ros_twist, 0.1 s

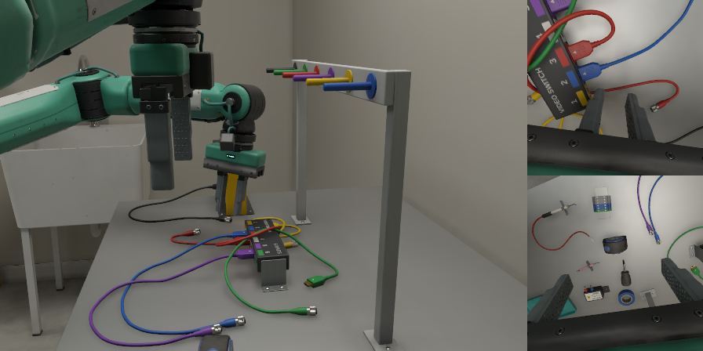R 546 37 282, 0 0 -100, 0 100 0, 110. L 572 437 90, -15 -6 -99, -93 35 12, 27. Camera 639 -449 400, 0 96 -27, 100 -1 -1

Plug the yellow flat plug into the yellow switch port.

right_twist: {linear: {x: 0.000, y: 0.000, z: 0.000}, angular: {x: 0.00, y: 0.00, z: 0.00}}
right_gripper: {position: 0.110}
left_twist: {linear: {x: 0.066, y: 0.088, z: -0.002}, angular: {x: 0.26, y: -0.46, z: 1.60}}
left_gripper: {position: 0.027}
